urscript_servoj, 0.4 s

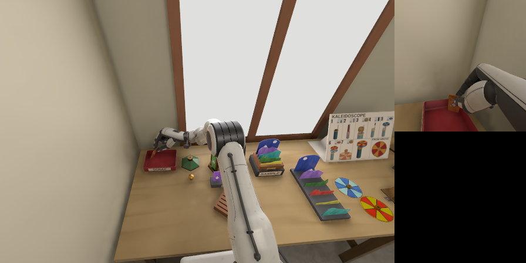R joints -4 58 78 74 73 -128, 746 302 102, -4 66 -75, 58 63 52, 0, tips 22 57 176, 23 76 178, 9 65 89, -14 61 79, -31 59 72. Torso joints 522. Base. Camera 27 147 819, 76 -9 -64, -12 -99 0
servoj([-0.0633, 1.0071, 1.3570, 1.2907, 1.2746, -2.2384])
rq_move(255)
set_thumb([0.022, 0.057, 0.176])
set_index([0.023, 0.076, 0.178])
set_middle([0.009, 0.065, 0.089])
set_ring([-0.014, 0.061, 0.079])
set_little([-0.031, 0.059, 0.072])
set_torso([0.522])
set_base([0.000, 0.000, 0.0000])

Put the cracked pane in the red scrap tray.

servoj([-0.0698, 0.9691, 1.4109, 1.3248, 1.2124, -2.2650])
set_thumb([0.022, 0.054, 0.177])
set_index([0.023, 0.079, 0.178])
set_middle([0.009, 0.064, 0.089])
set_ring([-0.015, 0.061, 0.079])
set_little([-0.030, 0.059, 0.073])
set_base([0.000, 0.000, -0.0001])
